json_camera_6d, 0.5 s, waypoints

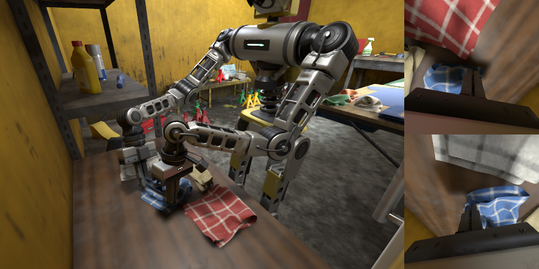R -186 152 615, 19 98 9, 66 -19 72, 3. L -87 182 552, -10 94 34, -64 20 -74, 3. Base. Camera 1269, -2 -89 -46
{"right": {"position": [-0.186, 0.152, 0.615], "rotation": [-0.723, 0.081, 0.687, 0.664, -0.192, 0.722], "gripper": 0.003}, "left": {"position": [-0.087, 0.182, 0.552], "rotation": [0.765, 0.285, -0.578, -0.637, 0.201, -0.744], "gripper": 0.003}, "base": [0.000, 0.000, 0.000]}

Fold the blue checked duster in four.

{"right": {"position": [-0.185, 0.157, 0.618], "rotation": [-0.720, 0.076, 0.690, 0.663, -0.217, 0.716], "gripper": 0.000}, "left": {"position": [-0.086, 0.187, 0.555], "rotation": [0.765, 0.287, -0.577, -0.639, 0.220, -0.737], "gripper": 0.001}, "base": [0.000, 0.000, 0.000]}
